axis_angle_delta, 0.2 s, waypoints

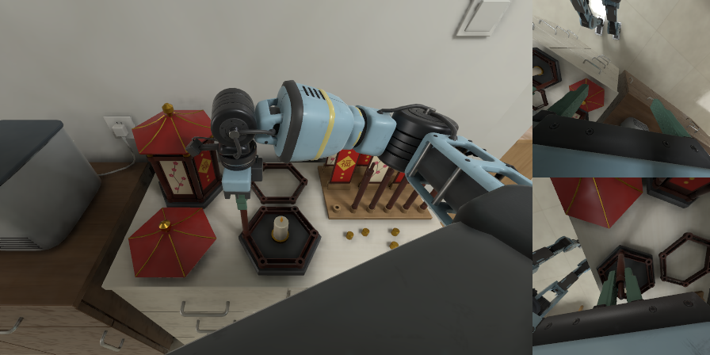R 430 -108 172, 1 0 -100, 92 -39 1, 15. L 270 226 371, 0 0 -100, 0 100 0, 110. Base. Head -23 46. Camera 110 -31 577, 64 -27 -72, -39 -92 0

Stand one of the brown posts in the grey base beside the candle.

right position: 0.0 0.0 -0.5; gripper: 0.7
left position: 0.0 0.0 0.0
base: 0.0 0.0 0.0
head: 0.1 0.0
